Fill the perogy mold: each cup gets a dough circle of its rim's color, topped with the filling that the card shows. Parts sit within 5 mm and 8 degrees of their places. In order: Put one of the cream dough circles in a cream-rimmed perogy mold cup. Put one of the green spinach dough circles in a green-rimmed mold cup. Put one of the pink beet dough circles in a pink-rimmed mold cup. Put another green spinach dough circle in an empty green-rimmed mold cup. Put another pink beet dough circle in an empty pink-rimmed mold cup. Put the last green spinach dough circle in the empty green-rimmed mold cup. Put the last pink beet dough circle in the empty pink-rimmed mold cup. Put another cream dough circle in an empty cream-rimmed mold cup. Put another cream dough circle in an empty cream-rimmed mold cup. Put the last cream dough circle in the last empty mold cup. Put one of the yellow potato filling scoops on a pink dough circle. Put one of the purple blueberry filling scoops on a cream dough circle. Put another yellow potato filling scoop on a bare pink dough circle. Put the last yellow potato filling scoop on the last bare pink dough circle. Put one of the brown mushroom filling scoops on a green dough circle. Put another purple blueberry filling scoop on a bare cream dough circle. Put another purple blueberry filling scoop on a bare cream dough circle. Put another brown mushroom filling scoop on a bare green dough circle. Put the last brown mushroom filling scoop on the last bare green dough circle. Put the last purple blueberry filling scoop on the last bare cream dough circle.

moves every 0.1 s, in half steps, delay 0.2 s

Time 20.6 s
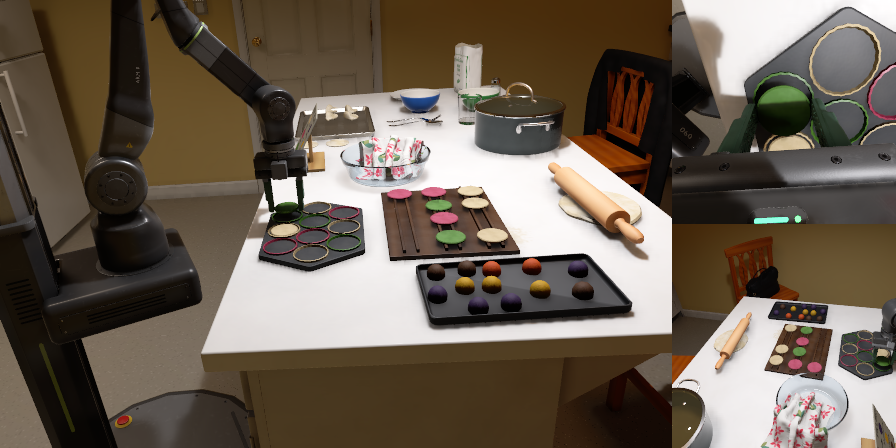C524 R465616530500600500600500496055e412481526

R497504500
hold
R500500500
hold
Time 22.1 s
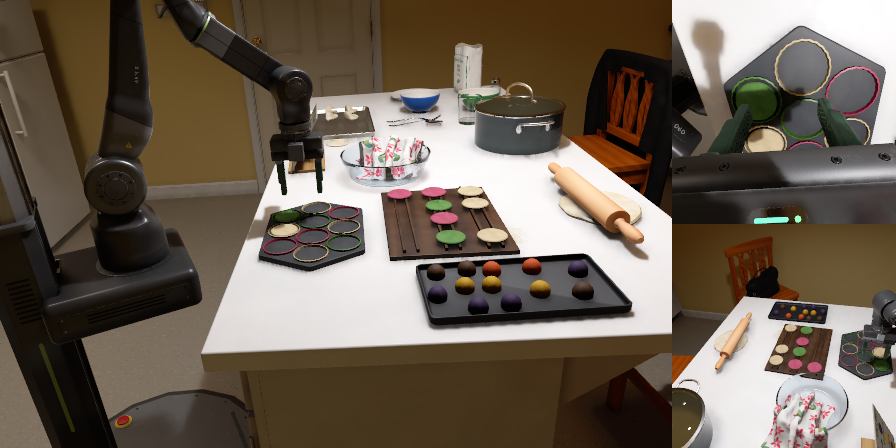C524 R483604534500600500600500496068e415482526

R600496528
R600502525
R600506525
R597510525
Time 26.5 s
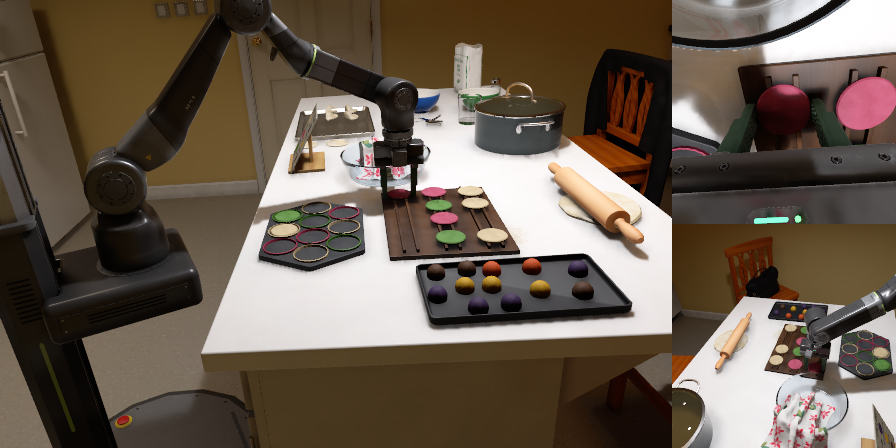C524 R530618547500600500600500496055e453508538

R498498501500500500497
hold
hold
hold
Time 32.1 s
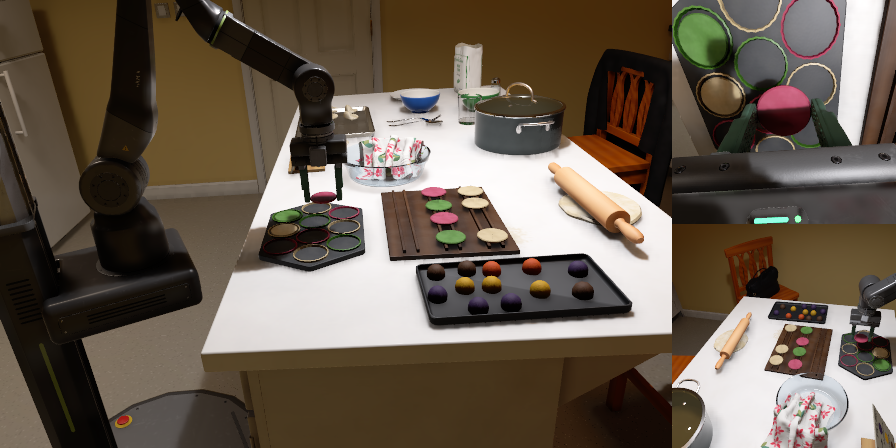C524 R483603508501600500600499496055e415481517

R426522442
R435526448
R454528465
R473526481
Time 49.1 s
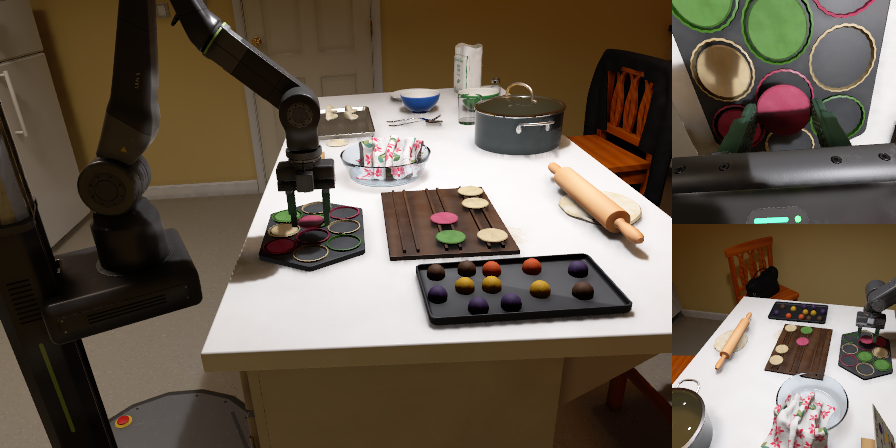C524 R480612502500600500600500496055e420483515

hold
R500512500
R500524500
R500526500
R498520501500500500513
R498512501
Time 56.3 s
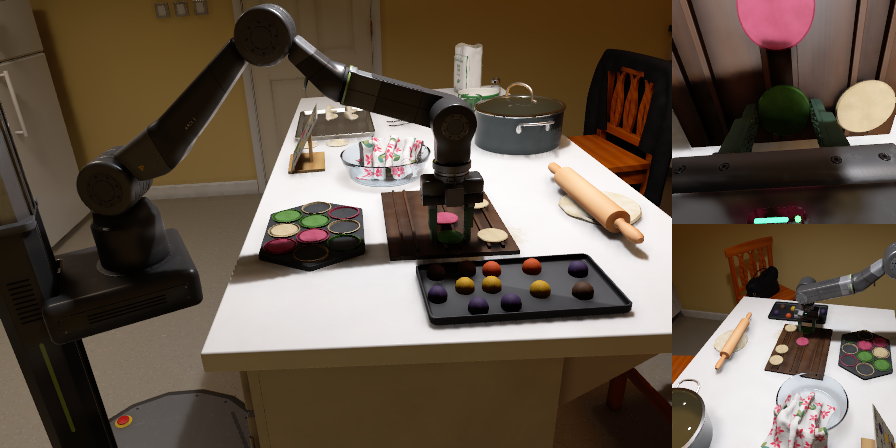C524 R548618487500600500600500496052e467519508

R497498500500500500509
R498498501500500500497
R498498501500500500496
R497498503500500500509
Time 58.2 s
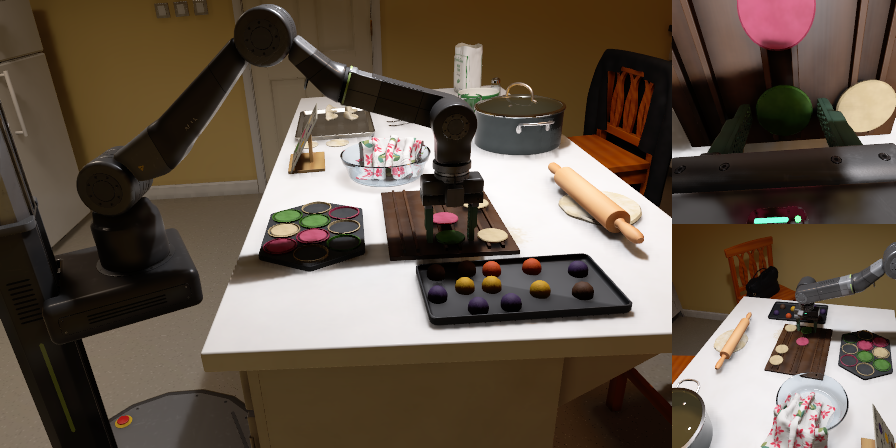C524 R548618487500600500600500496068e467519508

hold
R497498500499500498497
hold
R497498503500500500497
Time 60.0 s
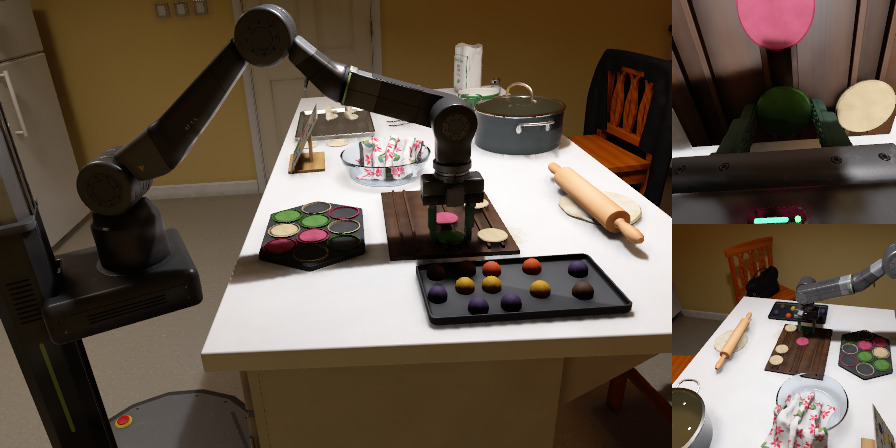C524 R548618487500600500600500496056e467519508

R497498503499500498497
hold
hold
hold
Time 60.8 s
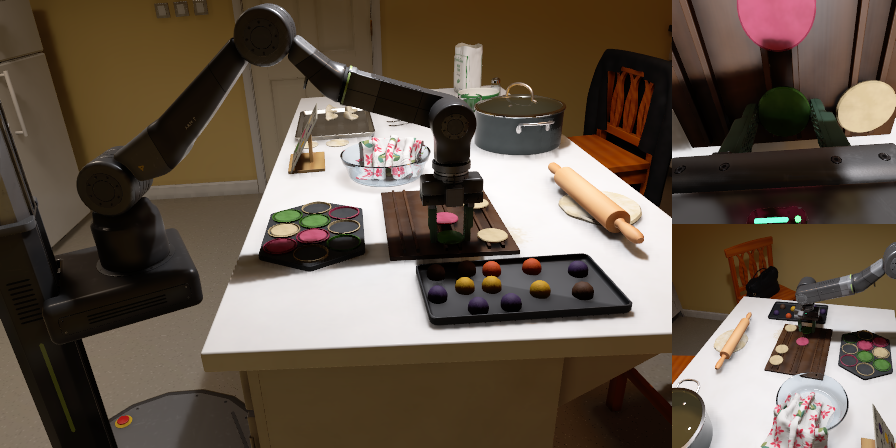C524 R548618487500600499600500496052e467519509

R497498500500500500496
R497498500500500500509
R498498501500500500509
R498498501500500500509
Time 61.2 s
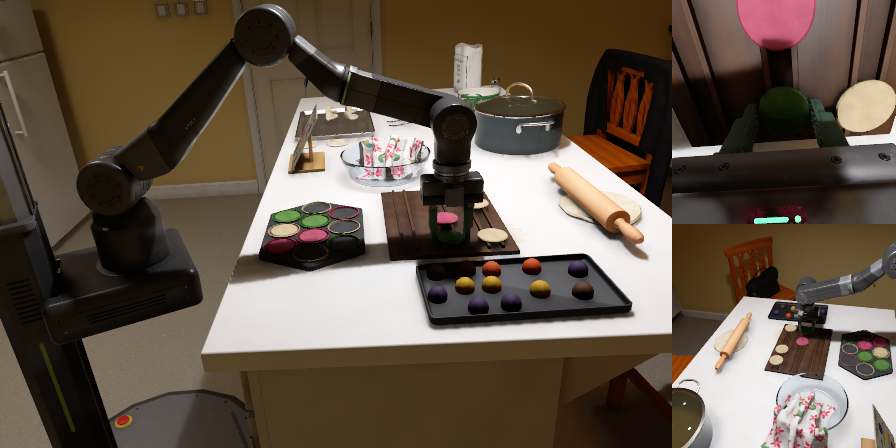C524 R548618487500600500600500496052e467519508

hold
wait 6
R496478501502500499510
R491456502
R466446503
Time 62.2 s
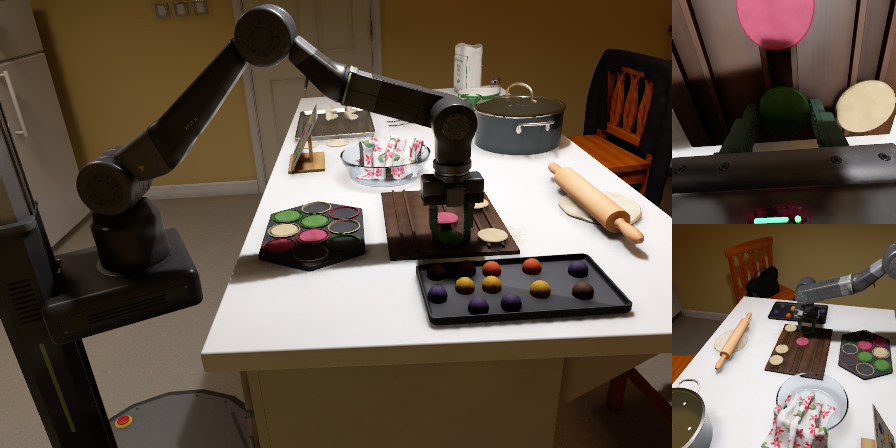C524 R548615487500600500600500496052e467518508

R434452506
R414462510
R404478511498500501497
R401490511
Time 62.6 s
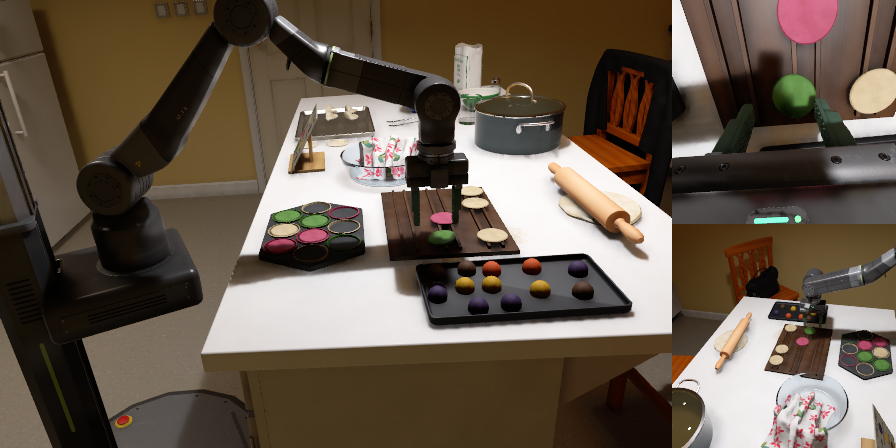C524 R536607488501600500600499496062e456506509

R401496511
R401500511500500500497
R401504511
R407510511501500502497
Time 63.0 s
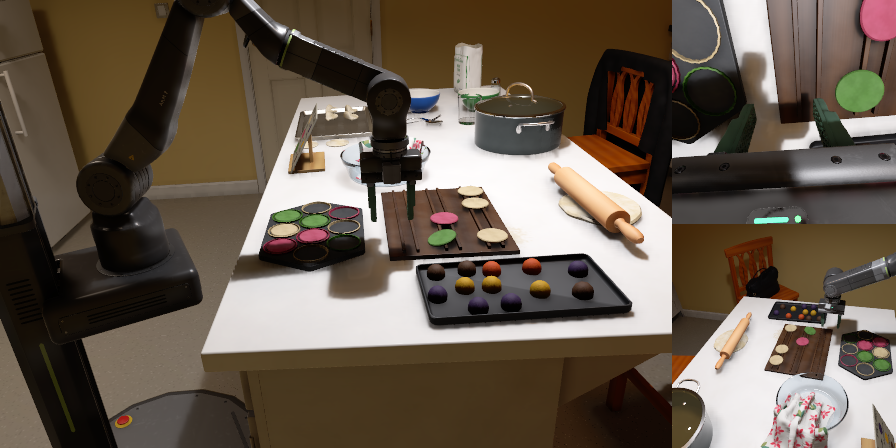C524 R512606490501600500600499496056e441494510

R417516511
R440520507500500500497
R461520504
R481514503
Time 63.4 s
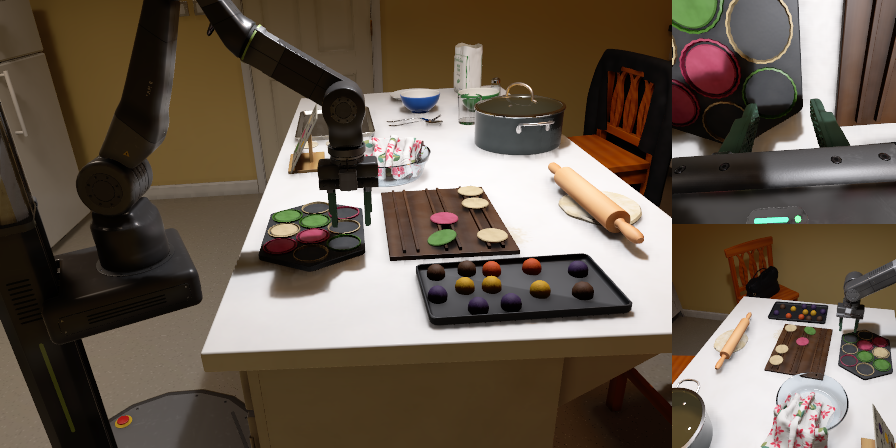C524 R497610492501600500600499496050e432489511

hold
hold
hold
R499498498500500500503
hold
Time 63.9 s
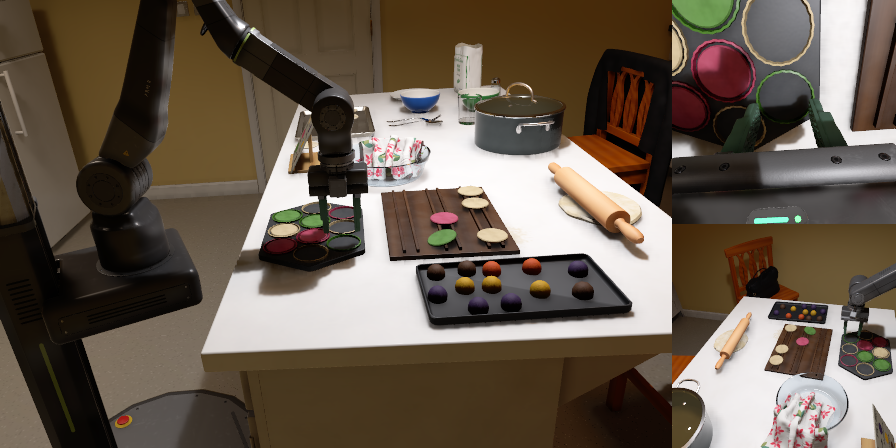C524 R496611492500600500600500496050e432488511

R508496501500500500519
R526492499
R551486495
R574482492
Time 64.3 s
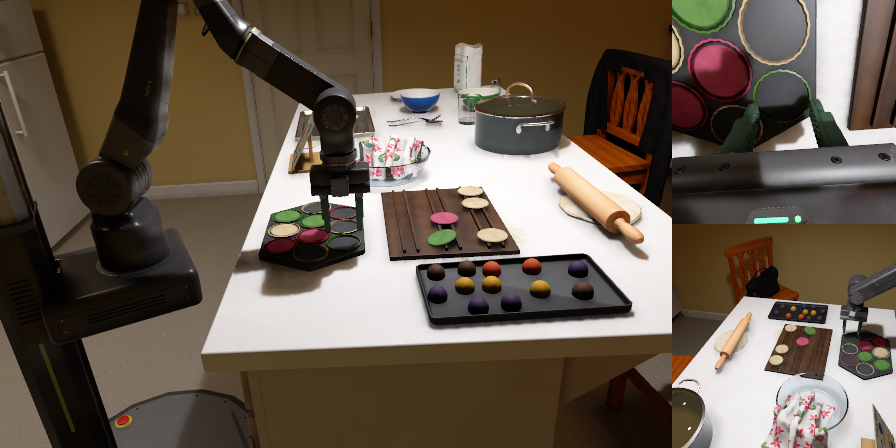C524 R498611492500600500600500496069e433489511

R587482491
R592484490
R593486492
R593490492
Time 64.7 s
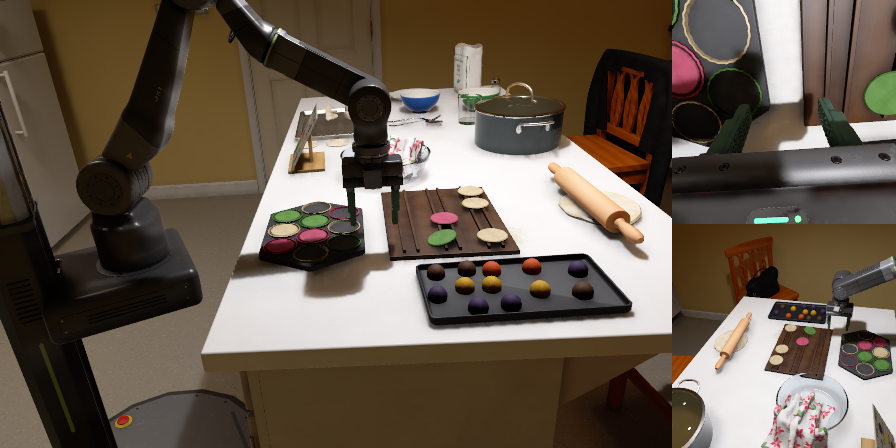C524 R519607490500600500600500496069e443496510

R589498490
R583508489
R567514492
R543520498
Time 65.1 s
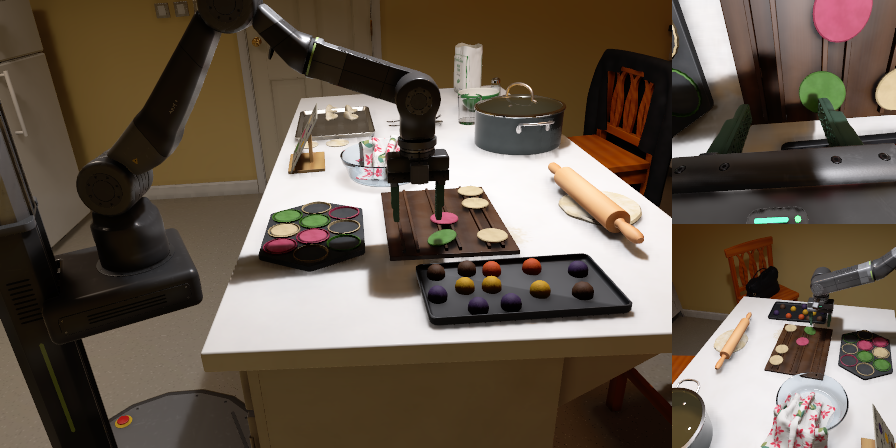C524 R537607488500600500600500496069e457507509

R520516499
R506506500
hold
hold
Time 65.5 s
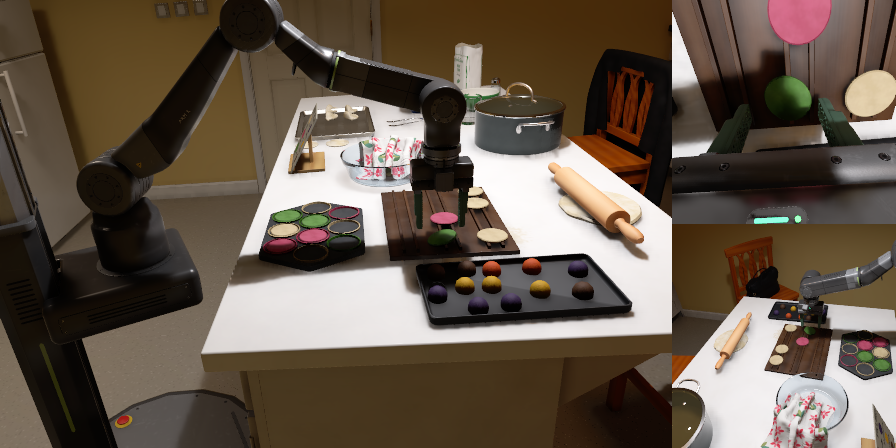C524 R543610487500600500600500496069e462512509

R498498501502514499500
R498498501504528499500
R497498503507534499500
R496498501506536498500
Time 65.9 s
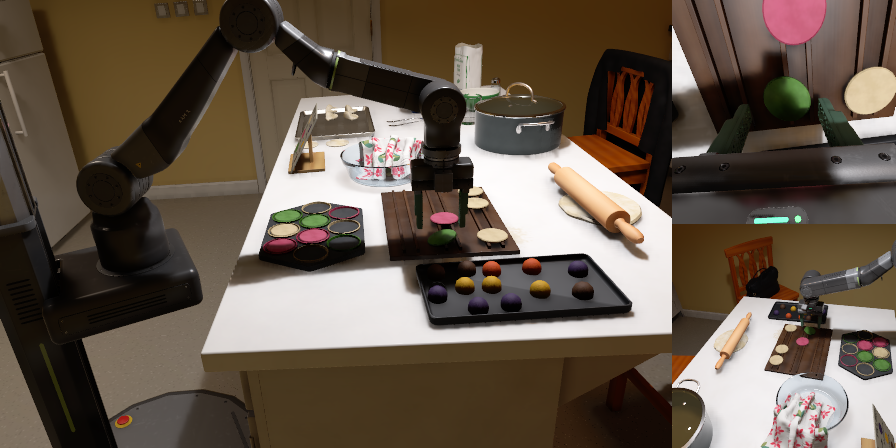C524 R543610488500600502599500486069e462512508

R497498503506534498500
R497498503504534499500
R498498501504534499500
R497498503506534498500
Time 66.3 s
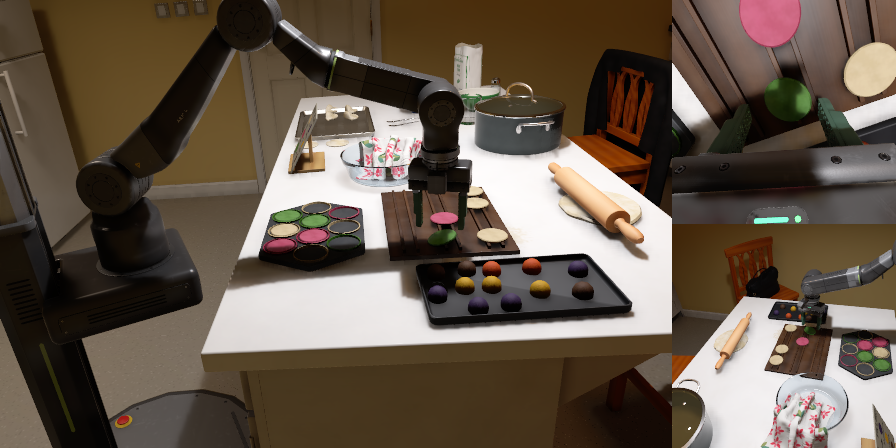C524 R543611488502600506592500461069e461512507

R497496503506534495500
R498496501505534496500
R498498501505534496500
R498500501505534496500
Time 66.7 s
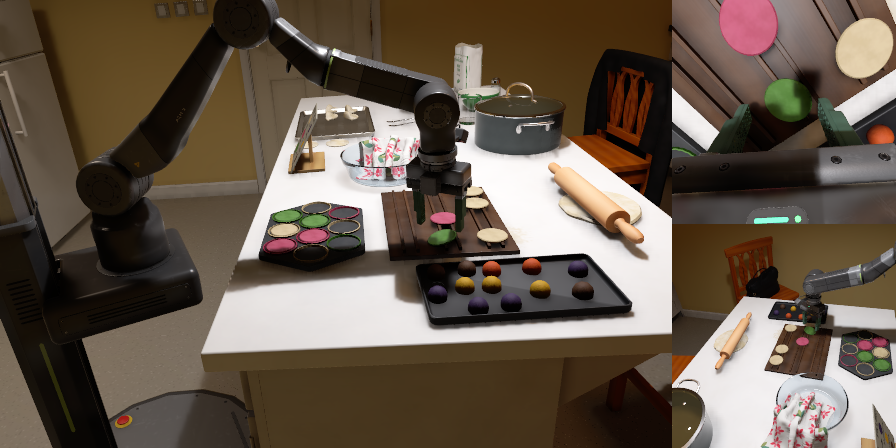C524 R543610488507599509577500436069e460510506

R498498501503534495500
R497498500503534495500
R498496501503534495500
R500496500503534495500
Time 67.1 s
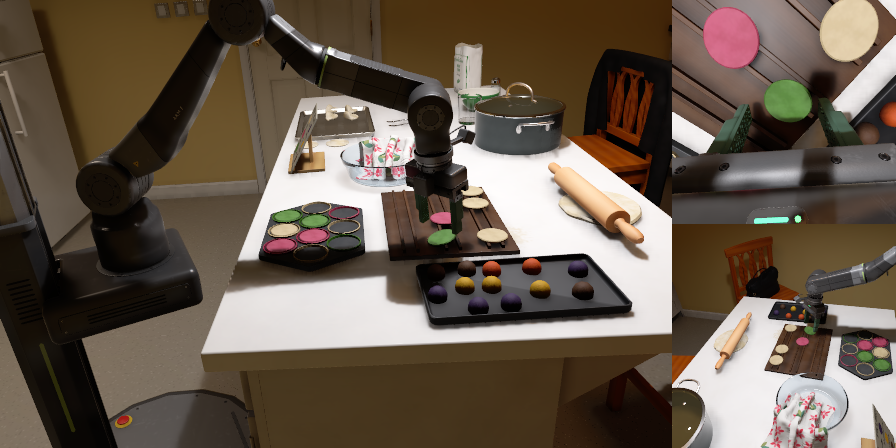C524 R543611488513599509557500418069e458508506

R500498500503534495500
R497500500502534496500
R497498500500534494500
R500496500502534493500
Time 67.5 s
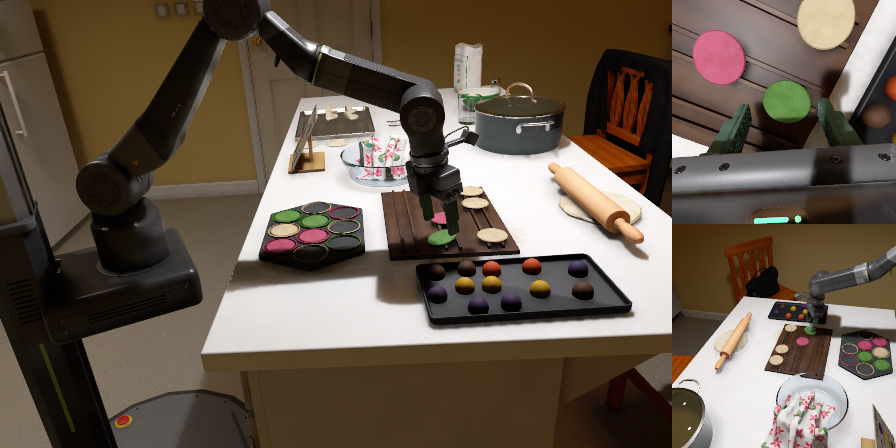C524 R544611488518598508537500407069e456506507

R499498498502534493500
R499500498500534494500
R497498500500534494500
R500498500500530494500
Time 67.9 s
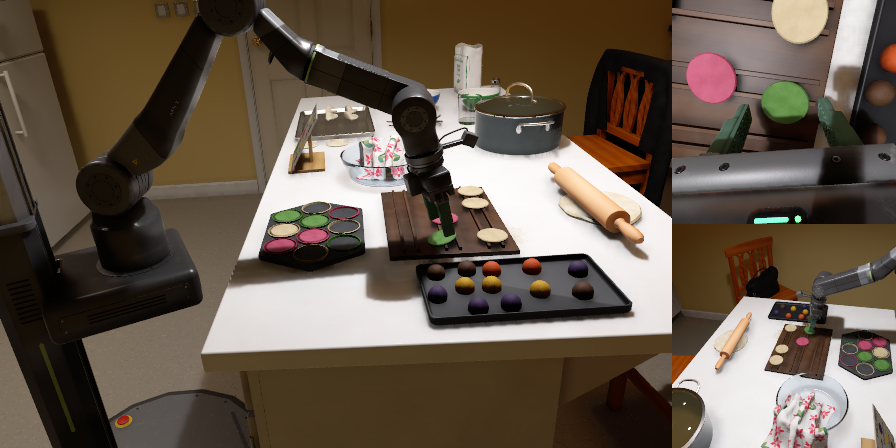C524 R544611487525597502508500400069e454505508

R500498500499518496500
R498498501
hold
R497498500500500500500
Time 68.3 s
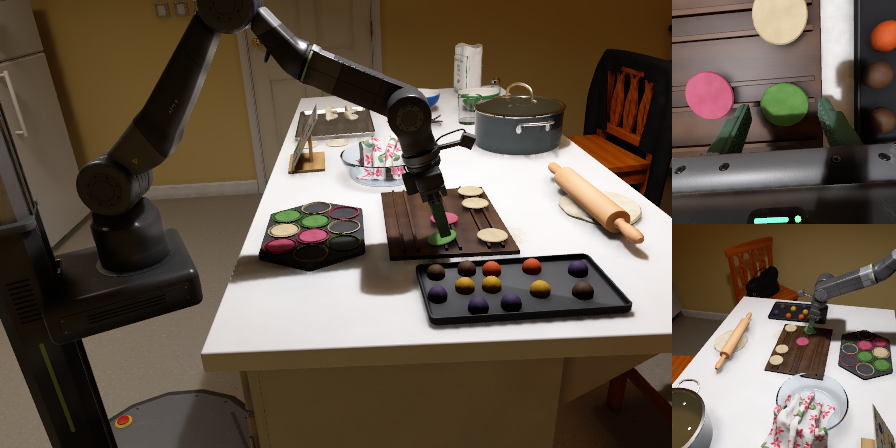C524 R544611487527596499497500400069e453504509

R497500500
R496512501500500503500
R496526501500500506500
R497528503
R497522503501500502497
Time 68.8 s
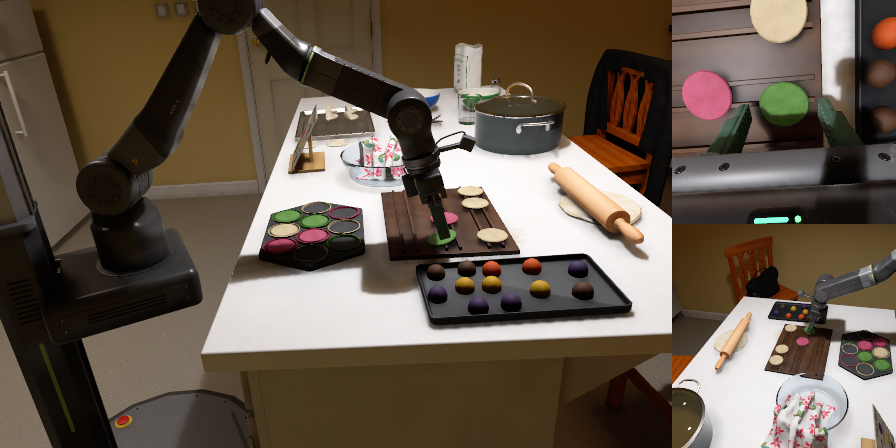C524 R544614487525597499497500400069e455505509

R496510501500500500496
R497504500
R498500501500500500497
hold
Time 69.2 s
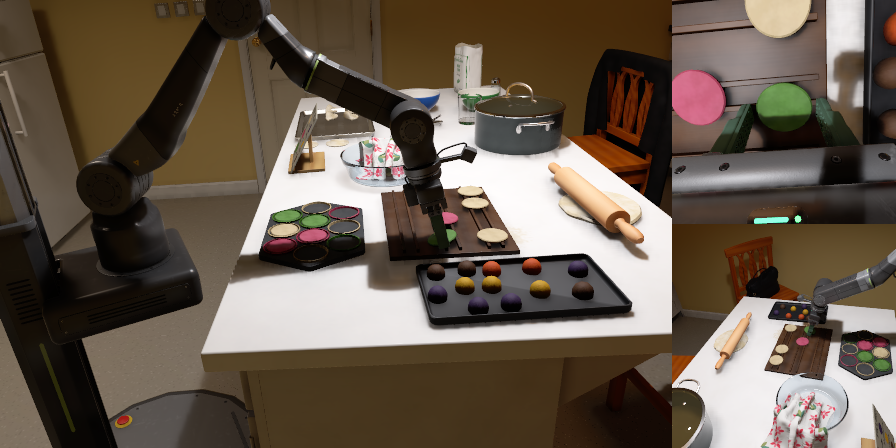C524 R544617487524597499497500400065e457507509

R497498500500500500497
hold
R497498500500500500497
hold
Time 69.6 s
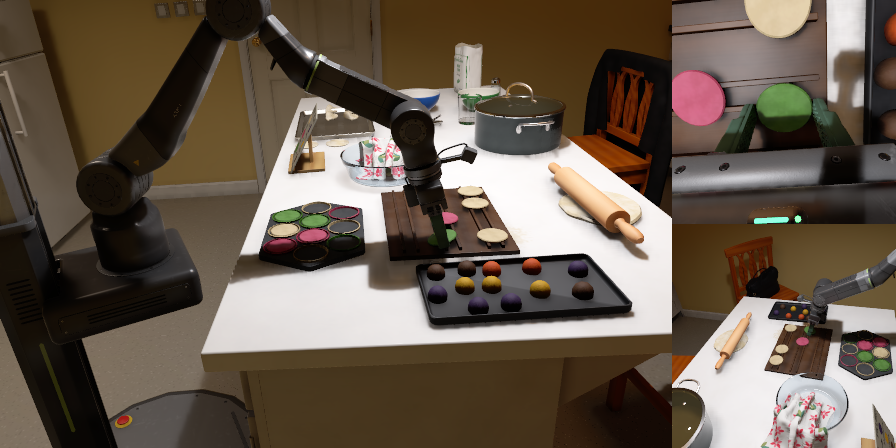C524 R544617487524597499497500400057e457507509

hold
R498476501
R491454502
R457448505500500503500
R418456509501500510500
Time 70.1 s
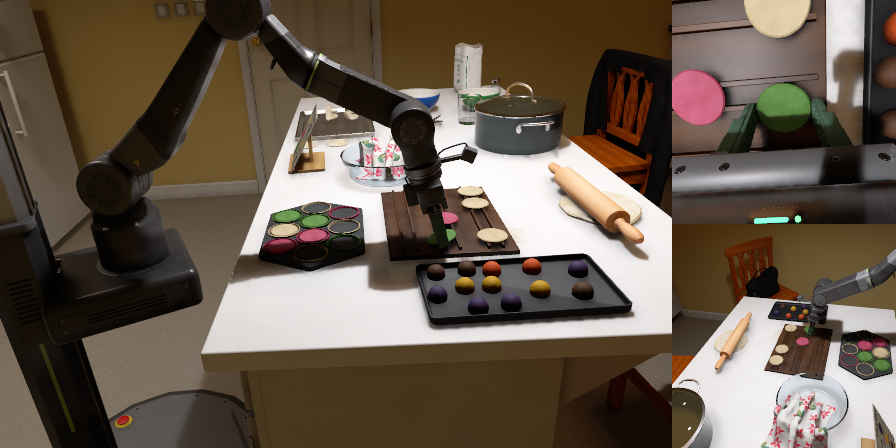C524 R544614487524597499497500400056e455505509

R400470512500500513500
R393486513500500513500
R390496513500500513500
R390502513502500514500
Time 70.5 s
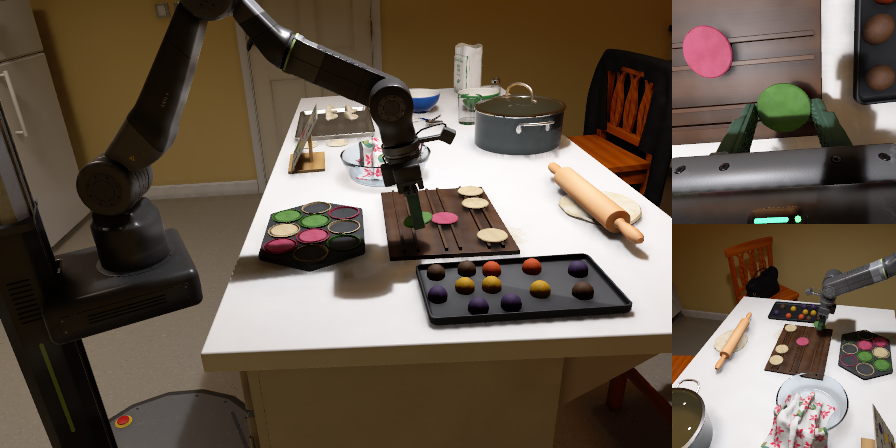C524 R527606489517599500497500400056e442495510

R394510512500500516500
R406516510499500514500
R430518507500500513500
R454520505500500513500
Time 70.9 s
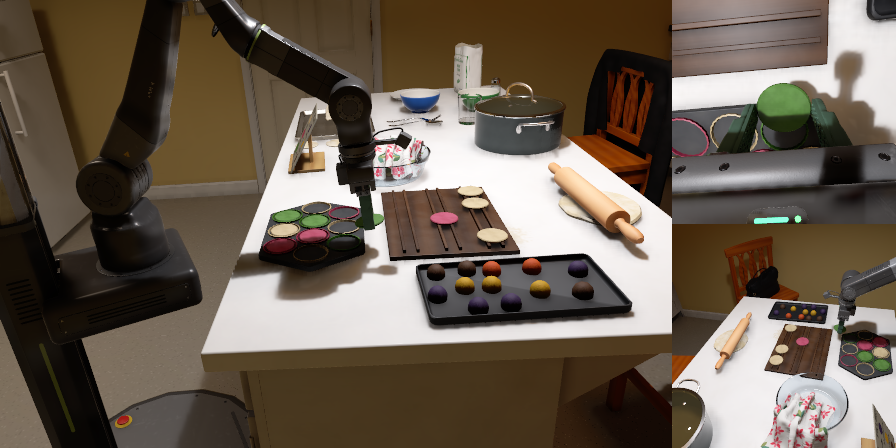C524 R504608491507600500497500400056e432488511

R477514504
hold
hold
hold
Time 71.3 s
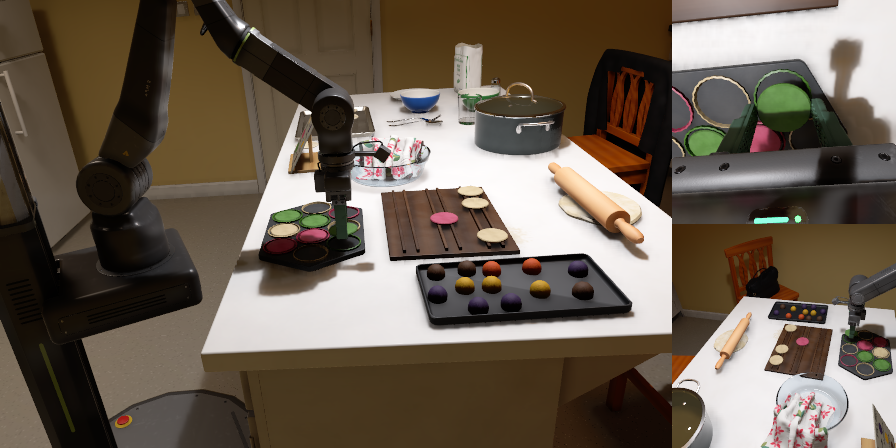C524 R496612492500600500497500400056e432488511

hold
hold
R500498500
hold
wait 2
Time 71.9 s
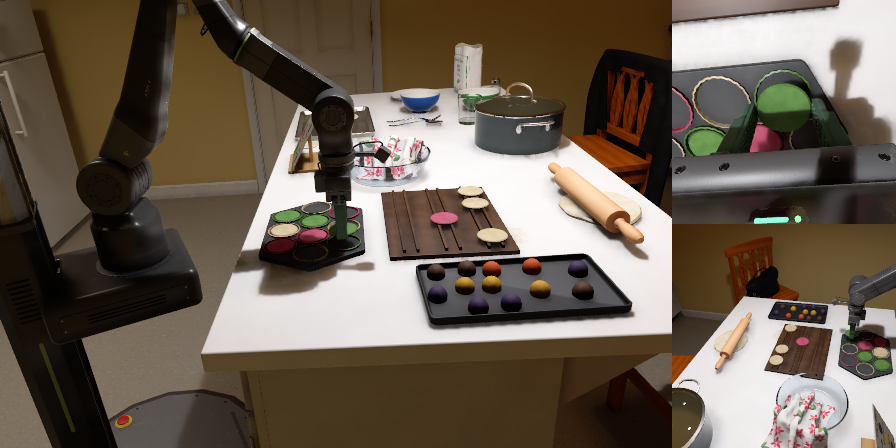C524 R496611492500600500497500400056e432488511

R498514501
R497526503
R497526503501500502500
R498518501500500500512
R498510501
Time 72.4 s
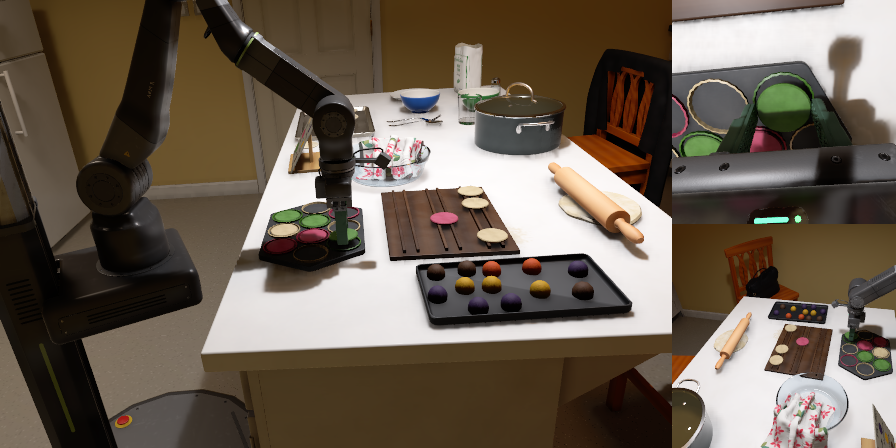C524 R496616492500600500497500400056e435490511

R497504500
R497502500
hold
hold
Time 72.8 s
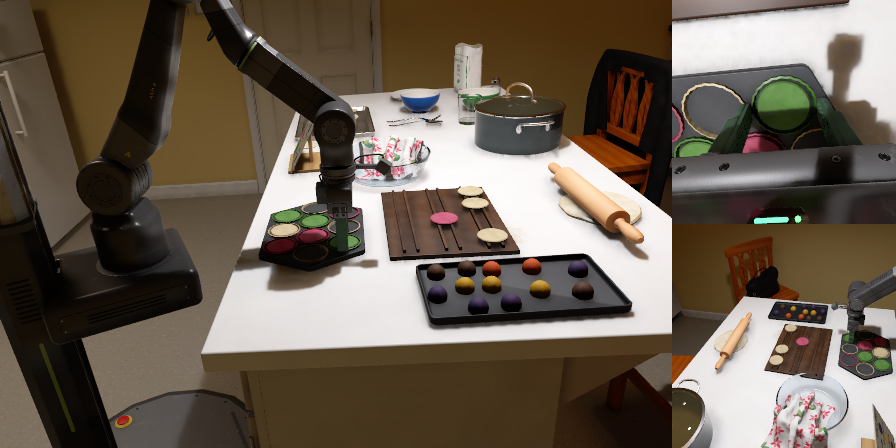C524 R496618492500600500497500400068e436491511

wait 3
R498486501
R500470500500498500500
R508458503500486500500
R519452507500472500500
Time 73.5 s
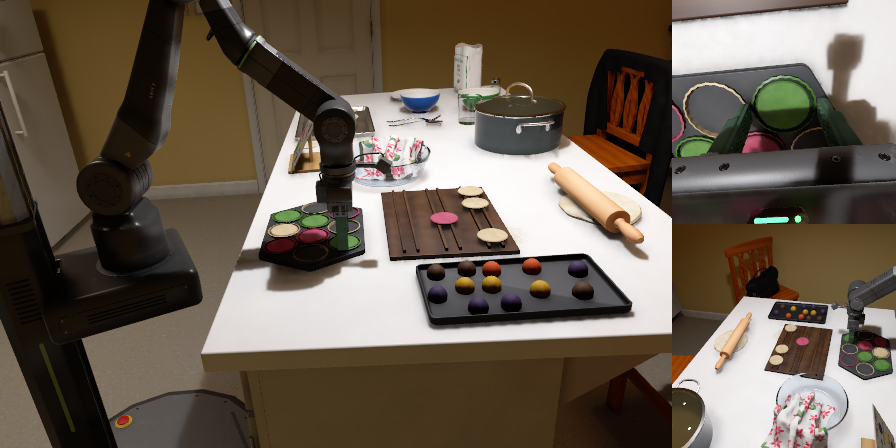C524 R496615492500600500497500400068e434490511

R532460512500466500500
R546474516500466500500
R554484517500466500500
R555488518500466500500
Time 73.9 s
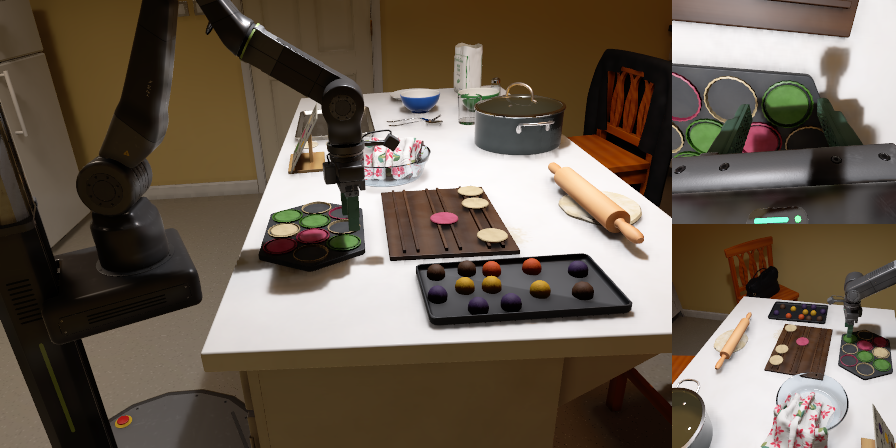C524 R505606495500600500524500403068e434489512

R555490518500466500500
R555492518500466500500
R555494518500466500500
R557496520502466499500
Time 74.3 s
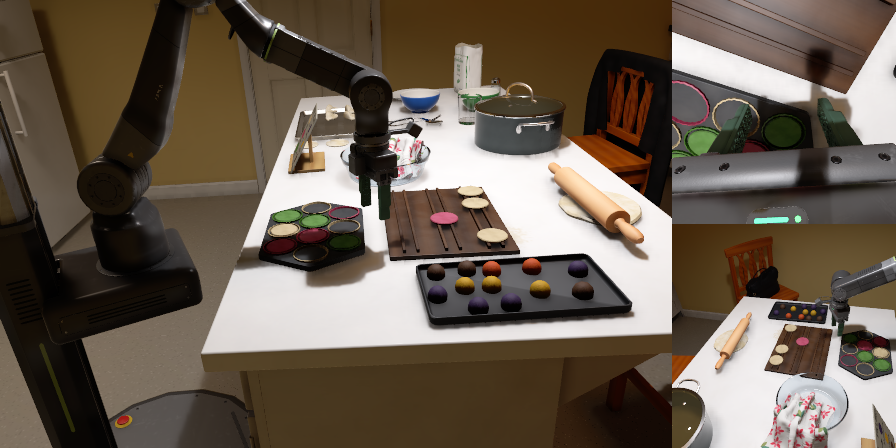C524 R516605499500600500545500411068e441494514

R557498520502466499500
R555500518500466500500
R555502518499466498500
R555504518499466498500
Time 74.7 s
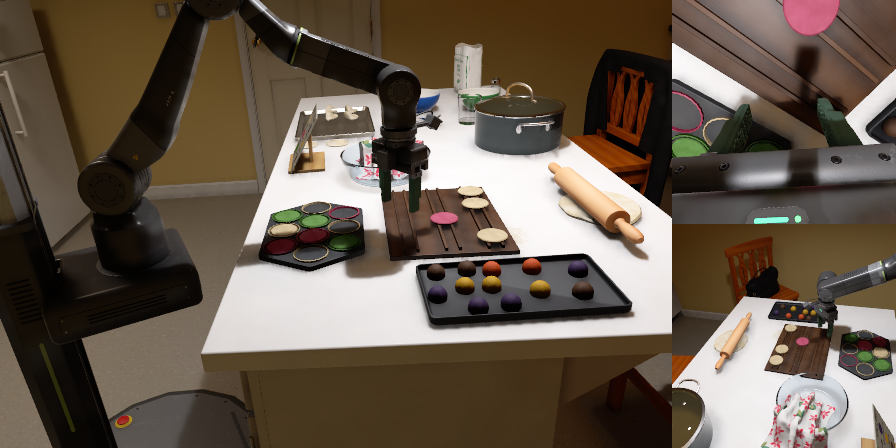C524 R530605503499600500569500428068e449500516

R555506518502466499500
R554510517502466499500
R550514515500466500500
R544516515500466500500
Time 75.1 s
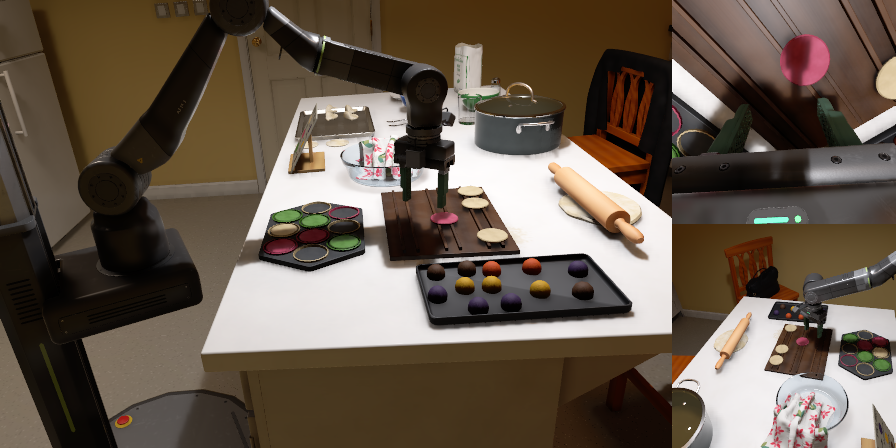C524 R541606507500600500584500445068e458508518

R530516511500466500500
R516514507500468497500
R505508503500480497500
hold
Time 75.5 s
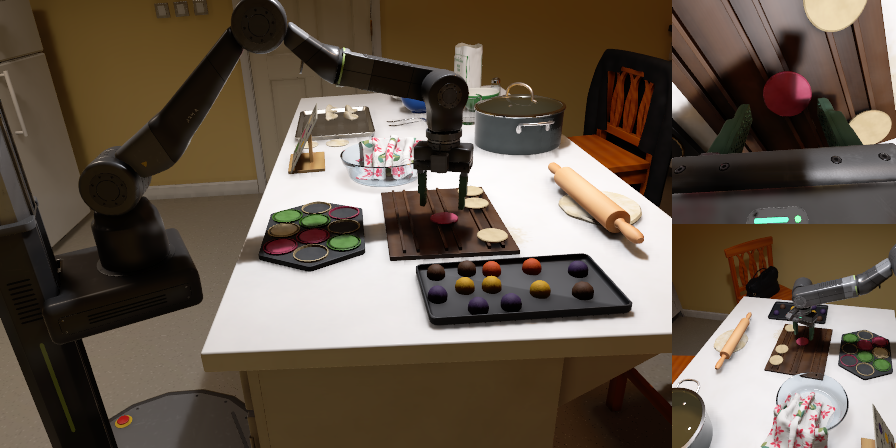C524 R549610509500600500595500470068e464515519

R498498501
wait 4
R496496501
hold
hold
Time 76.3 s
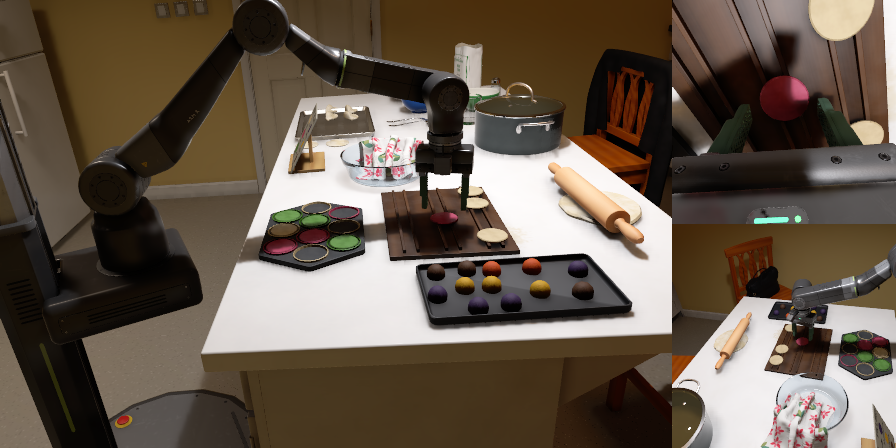C524 R549610509500600500596500471068e464515519

hold
R498516501
R498532501
R498534501
R497524500500500500497
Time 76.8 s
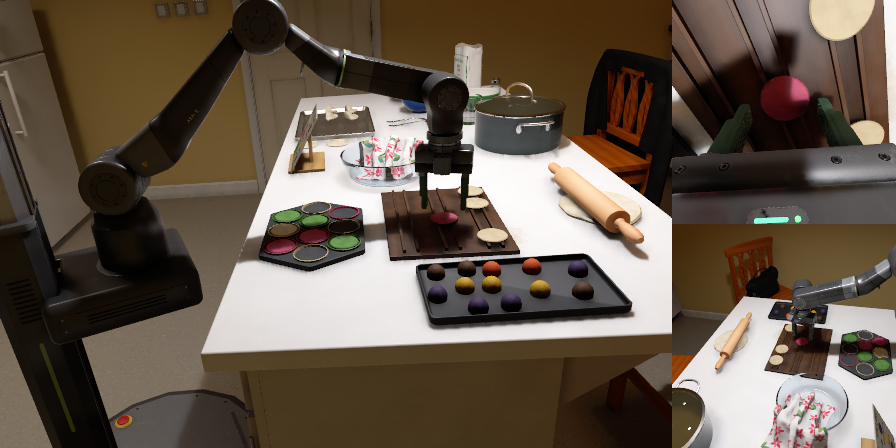C524 R549614509500600500596500471068e465516519

R497514500
R498506501
R498500501500500500496
hold
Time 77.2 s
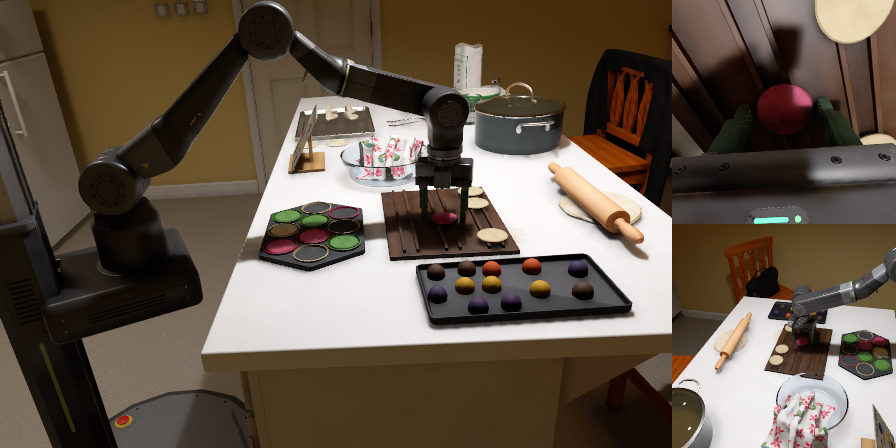C524 R549618509500600500596500471068e467518520

R497498500500500500497
hold
R498498501500500500497
hold
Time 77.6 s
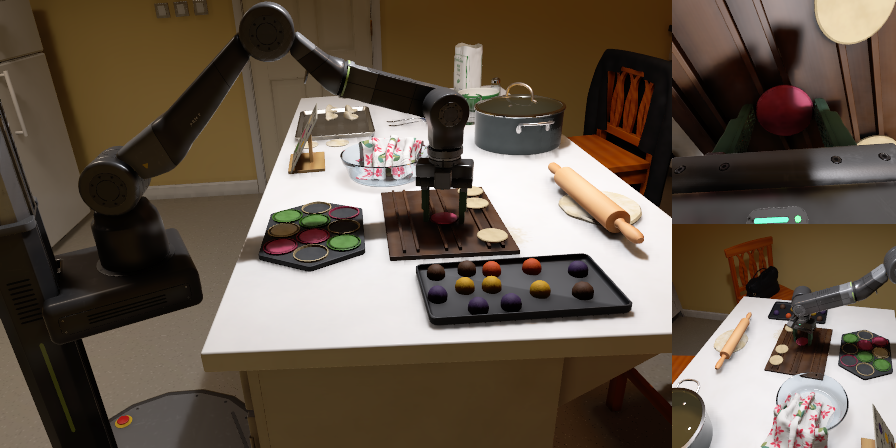C524 R549618509500600500596500471061e467518519

R497498503499500498497
hold
hold
hold
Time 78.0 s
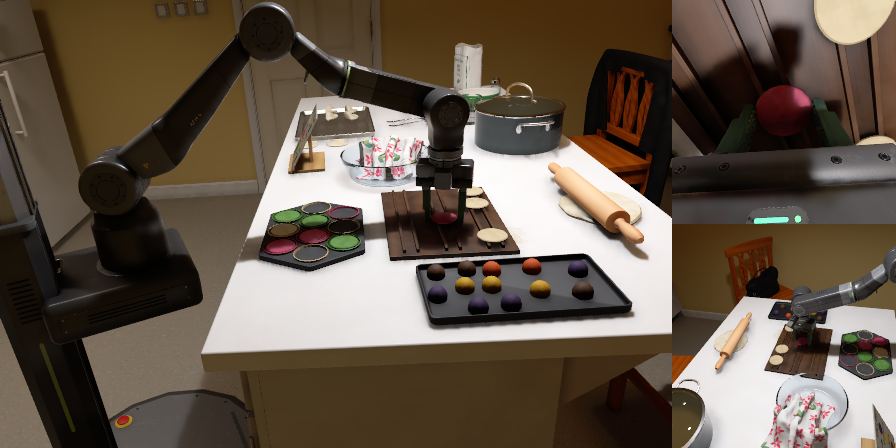C524 R549618509500600500596500471056e466518520

R497476500
R493454501
R464444513
R434450528
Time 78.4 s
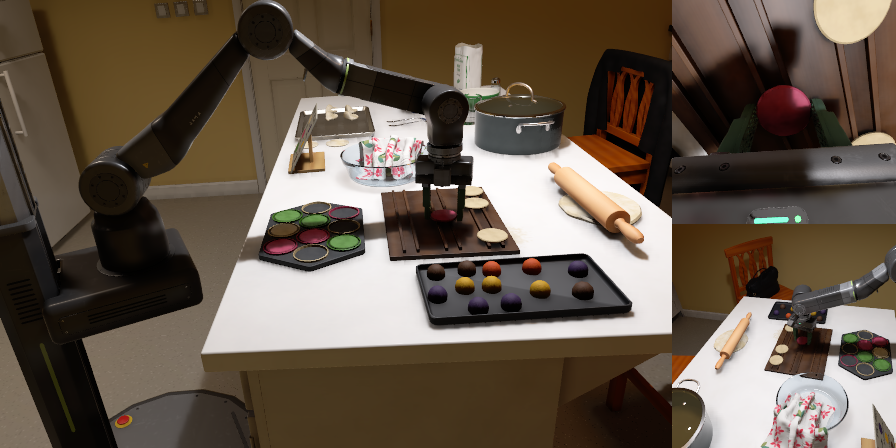C524 R549614509500600500596500471055e465516520

R414462534
R405478537
R402490539
R402496539
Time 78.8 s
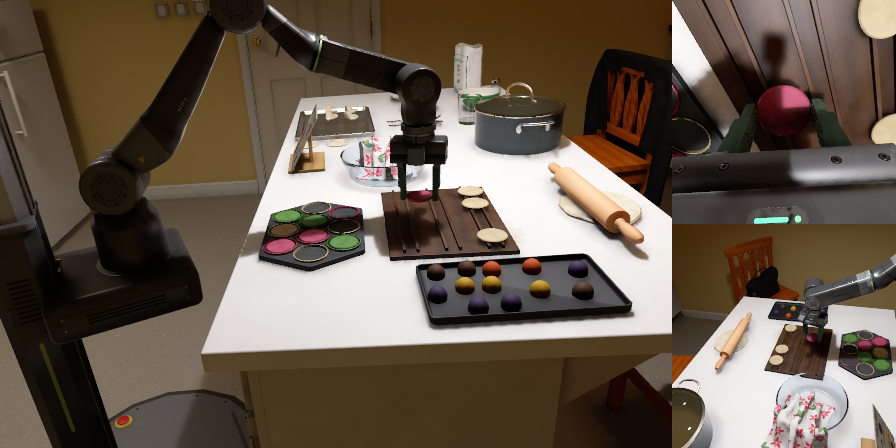C524 R532606516501600500596499471055e451502522

R402500539
R403504538
R409512536
R418518531
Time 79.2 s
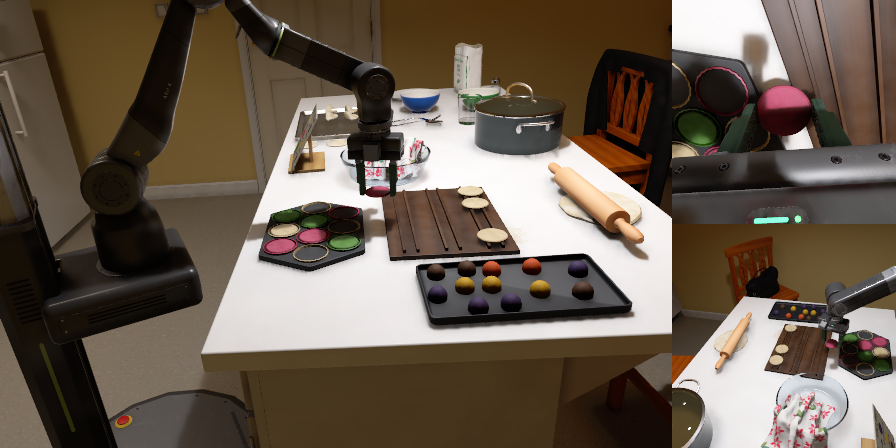C524 R508606525501600500596499471055e436492525

R440522522
R462522514
R482514507
hold
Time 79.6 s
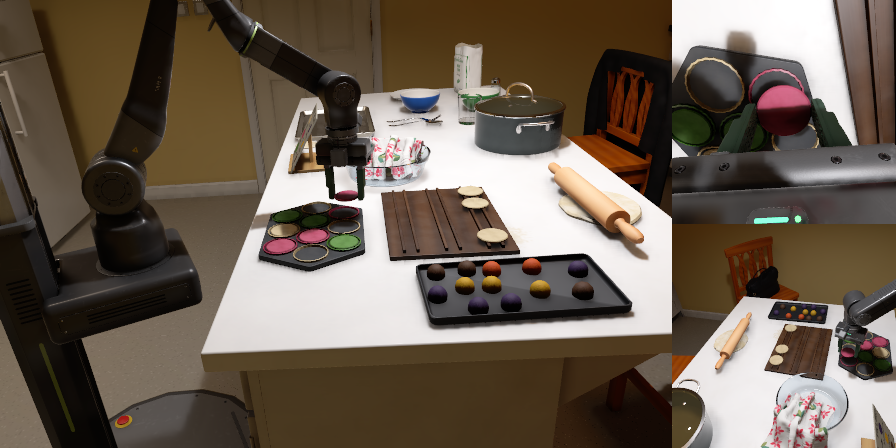C524 R497611529500600500596499471055e430489527

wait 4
R499500498
hold
hold
hold
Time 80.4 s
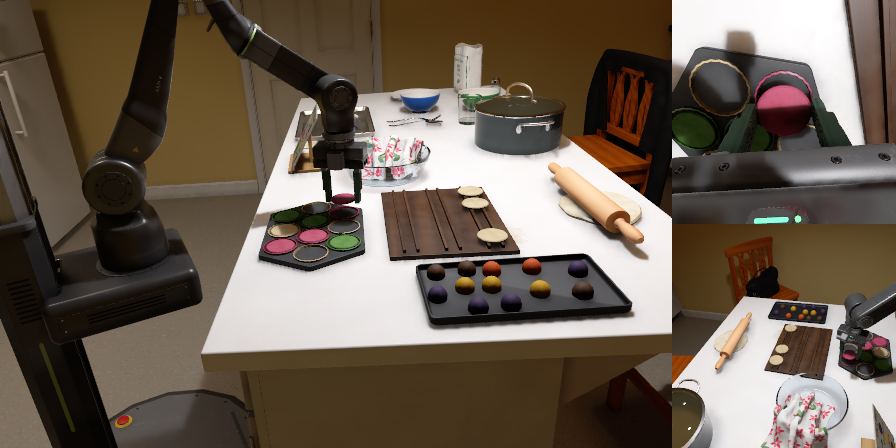C524 R497612529500600500596500471055e430489527

R496512498
R496524498
R496526498
R497518500500500500513
R497510500
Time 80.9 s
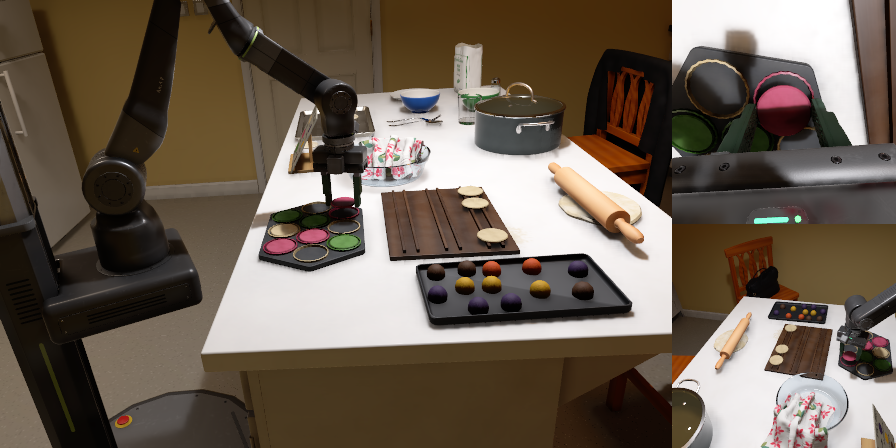C524 R497615529500600500596500471055e433490528

R498504501
hold
R499500498
hold
